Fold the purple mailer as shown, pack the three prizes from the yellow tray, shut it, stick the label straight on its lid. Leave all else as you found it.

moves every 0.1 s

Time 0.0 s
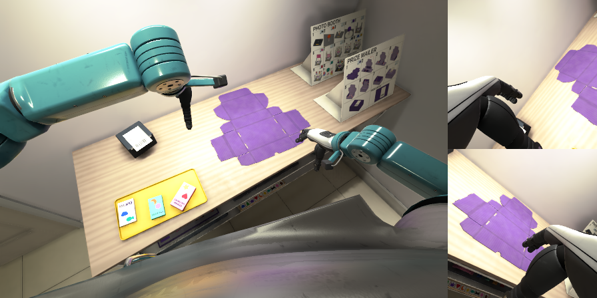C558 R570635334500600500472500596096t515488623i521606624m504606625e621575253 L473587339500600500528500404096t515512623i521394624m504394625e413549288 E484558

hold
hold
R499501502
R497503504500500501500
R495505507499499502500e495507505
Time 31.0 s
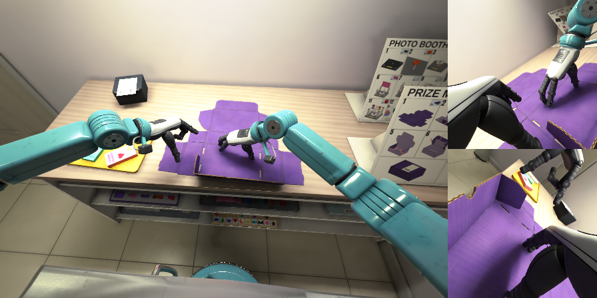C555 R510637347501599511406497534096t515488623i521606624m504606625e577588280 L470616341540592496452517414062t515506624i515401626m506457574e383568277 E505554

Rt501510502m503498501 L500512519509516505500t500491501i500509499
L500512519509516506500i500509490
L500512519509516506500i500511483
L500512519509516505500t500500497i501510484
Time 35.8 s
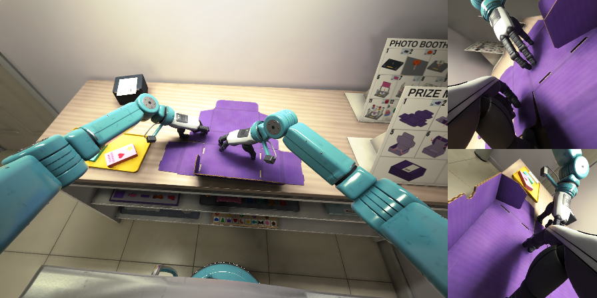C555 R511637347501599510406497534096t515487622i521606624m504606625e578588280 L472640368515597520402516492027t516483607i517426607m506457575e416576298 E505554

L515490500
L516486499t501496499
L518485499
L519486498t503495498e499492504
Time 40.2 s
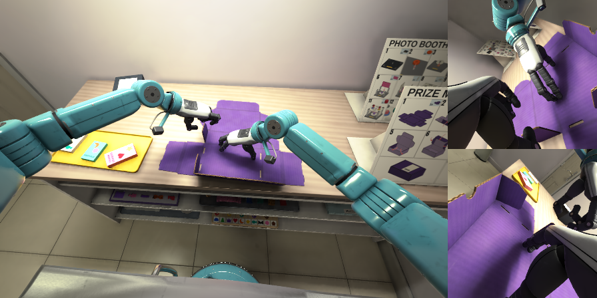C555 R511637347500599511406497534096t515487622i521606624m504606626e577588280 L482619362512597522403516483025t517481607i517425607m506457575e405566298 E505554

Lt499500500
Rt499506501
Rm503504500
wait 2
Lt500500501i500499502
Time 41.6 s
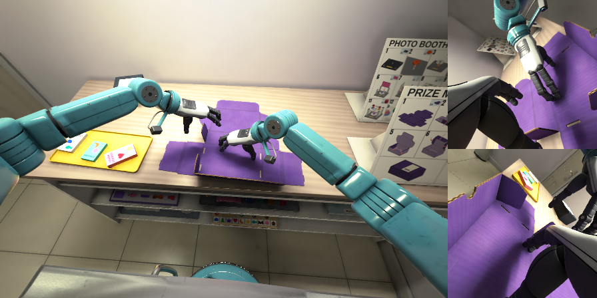C555 R511637347501599510406497534096t515487622i521606624m504606625e577588280 L481617360510597521403515480096t516511623i521395624m504398625e403564298 E505554

R501509495498496500500t499516504i500495501m501496500 L504502498499498500500
R502489493498490499500t500520503i500490501m500490500 L514502490498496501500
R504473492499488499500t501520503i500487501m500487501 L522501484496494502500
R506465493t501512500i500488500m499488500 L524500481496493502500
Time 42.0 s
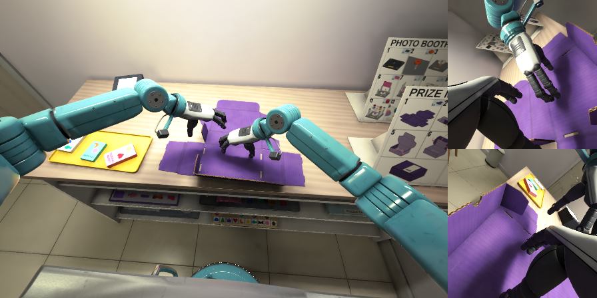C555 R512631343502600509403499524077t515505625i521596625m504598625e580586281 L486618356508598518404512474096t515512623i521394624m504394625e404564298 E505554

R510471492500500500500t500508500i500488500m500488500e517490501 L522501482496493502500
R514476493500506501500t500507500i500488500m500488500 L521503483496494502500
R519480493499510501500t500507500i500488500m500488500 L520503485496495502500
R522482492499514501500t500507500i500495500m500488500 L518504486497495501500
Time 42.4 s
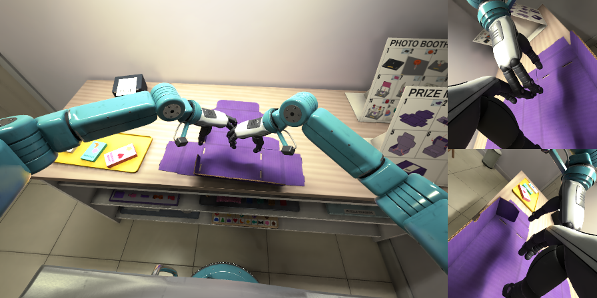C555 R517620340501600509405499530053t515514625i521581625m504583625e588583279 L495618349504599513407508465096t515512623i521394624m504394625e408565300 E505554

R524483492500517501500t500501500i500495500m500495500 L515505487497495501500
R525484494501519502500t500502500m499496500 L513507487497497502500
R525486495501520503500t500504499i500495499 L511507489498498502500
R521492492500519502500t501520496i500487498m500493498 L509505493499498501500
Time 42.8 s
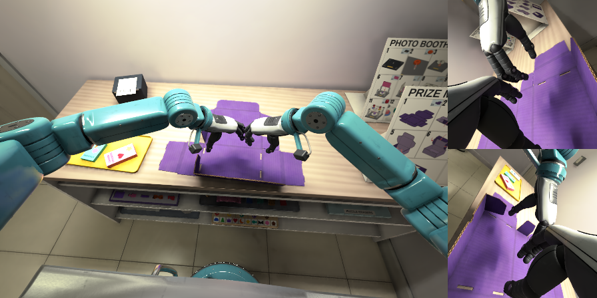C555 R528614337501600509416496554043t515518625i521575625m504576625e597583272 L501620344501600510409505459096t515512623i521394624m504394625e412567301 E505554

R517496491500517502500t500503500i500498500m500498500 L506506495
R513498491500515502500t500496501i501503501m500501501 L503507497499499500500
R510500491499513503500m500503501 L501509499
R509501491499512503500m500502500 L500512500
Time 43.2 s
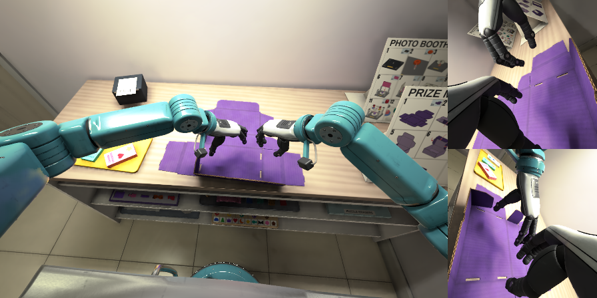C555 R533612334501600509429494570037t515522624i521573625m504574626e602585266 L502622342501600508410504457096t515512623i521394624m504394625e414569300 E505554

R509501491499512503500t500498500 L500516500
R508501491499513504500 L500520500e503505498
R508501490499513505500 L500520500
R508501489499512506500 L500517500
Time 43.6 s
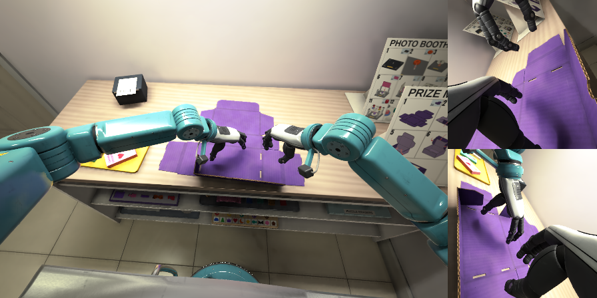C555 R537613329495600508446491583041t515519625i522575626m504575625e605587259 L502630342501600508410504457096t515512623i521394624m504394625e415572299 E505554

R507501489499511507500 L500514500
R507501489498512508500 L500511500
R507502488498512508500 L500508500
R507503487498512508500 L500507500
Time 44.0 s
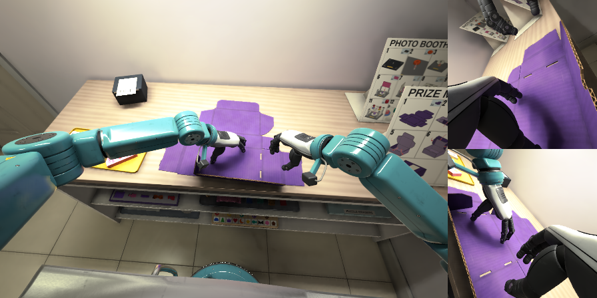C555 R540613324485599507462488592041t515519625i522575626m504575625e607590251 L502635342501600508410504457096t515512623i521394624m504394625e416574298 E505554

R507502488498511509500 L500507500
R506502488498511510500 L500507500
R506503487498511511500 L499507500
R505504486498511511500 L498509499
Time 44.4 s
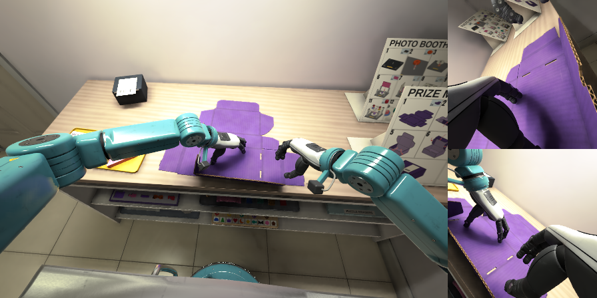C555 R542614319472596508480486597041t515519625i522575626m504575625e609591241 L503637343501600508410504457096t515514622i521394624m504394625e417574299 E505554

R505504486498511511500 L498510499
R505505486498511512500 L497512499t501498501
R504505486498511513500 L497513499t502497501
R504506486497511513500 L496515499t502496501
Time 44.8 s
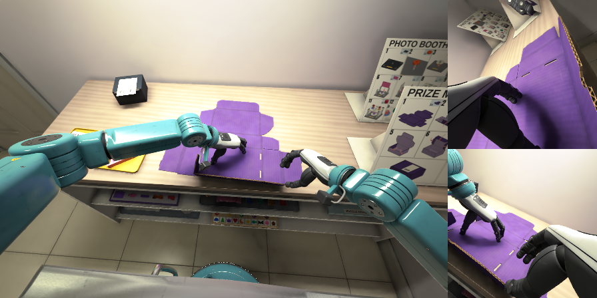C555 R544615314459591511496487599041t515519625i522575626m504575625e610592228 L503637343500600508410504457096t514515622i521394624m504394625e418575299 E505554

R503506486497511514500 L496516499
R502507485498511514500 L496517499t502494502m500498501
R502508485499510514500 L496518499t503494502
R501509485498510515500 Lt503493502m500498501
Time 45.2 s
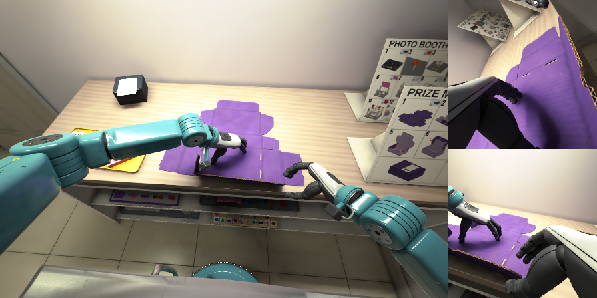C555 R544618306441579517517492598041t515519625i522575626m504575625e608592214 L503637343500600509410504457096t514516621i521394624m504395625e418575299 E505554

R501510484498510515500 Lt503492502m500497501
R501510484498510516500 L495519498t503490502
R500508487499509513500 Lt503490503m500497501
R500505494 Lt503491502
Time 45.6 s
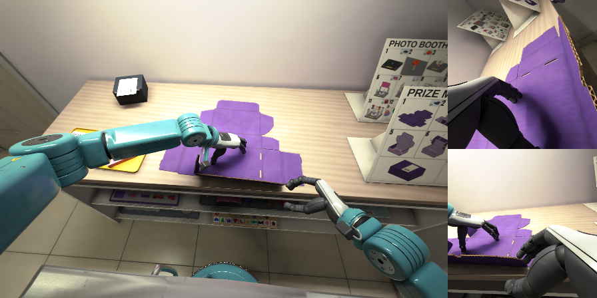C555 R544621300428565524532499595041t515519625i522575626m504575625e602591199 L503637343500600509410504457096t515514622i521394624m505394625e418575299 E505554

Lt503492502m499497501
R500501502499500500500 Lt503492501
Lt502493501m499497500
hold
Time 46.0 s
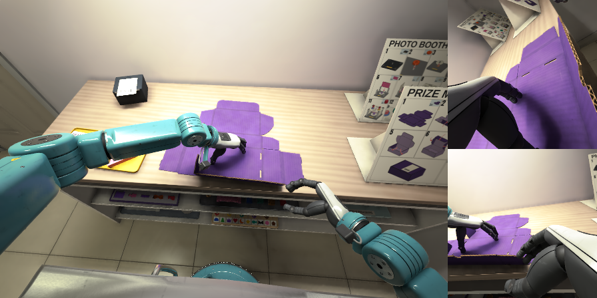C555 R544621299428564525533500594041t515519625i522575626m504575625e601591198 L503637343500600509410503458096t515514621i521394624m504393625e418575299 E505554

hold
hold
R500501504
hold
Lm499498500
